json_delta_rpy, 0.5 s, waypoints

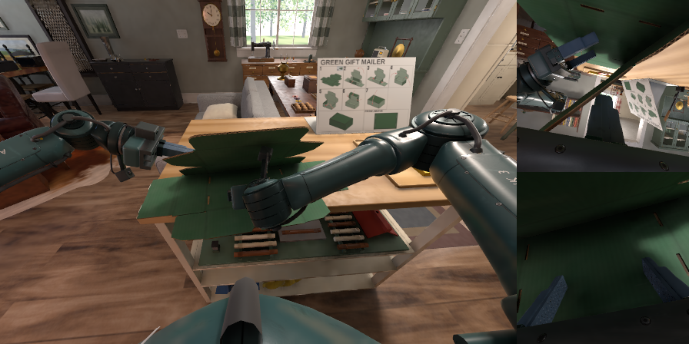R 441 -14 868, 76 7 -64, 9 -100 0, 100. L 465 128 974, 10 -92 -38, 99 11 0, 0. Base. Camera 113 -5 1203, 77 -5 -64, -6 -100 0

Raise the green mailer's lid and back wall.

{"right": {"position": {"x": -0.5, "y": -1.4, "z": -11.1}, "rotation": {"roll": -0.3, "pitch": 1.8, "yaw": 0.0}}, "left": {"position": {"x": 108.3, "y": 14.9, "z": 8.9}, "rotation": {"roll": -5.2, "pitch": -0.2, "yaw": -0.1}}, "base": {"forward": 0.1, "left": 0.1, "turn_left": 0.0}}
